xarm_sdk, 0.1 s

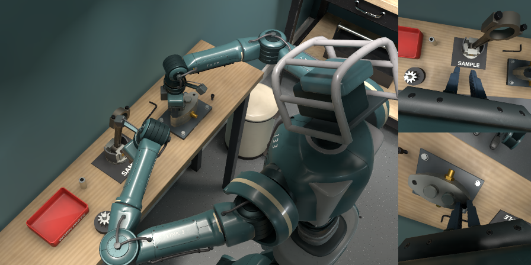R 519 -1 80, 1 0 -100, -72 70 0, 12. L 466 233 156, 47 1 -88, 1 -100 0, 22. Base. Camera -155 707 1320, 37 -46 -81, -74 -67 4
right.set_servo_cartesian([519.4, -0.9, 79.8, -179.8, 0.2, -134.2])
right.set_gripper_position(93)
left.set_servo_cartesian([466.4, 232.6, 156.5, -179.9, -28.2, 0.8])
left.set_gripper_position(172)
base.move(0.0, 0.0, 0.0)

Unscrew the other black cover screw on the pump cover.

right.set_servo_cartesian([519.5, -1.0, 79.8, -179.8, 0.2, -146.2])
right.set_gripper_position(170)
base.move(0.1, 0.0, 0.0)
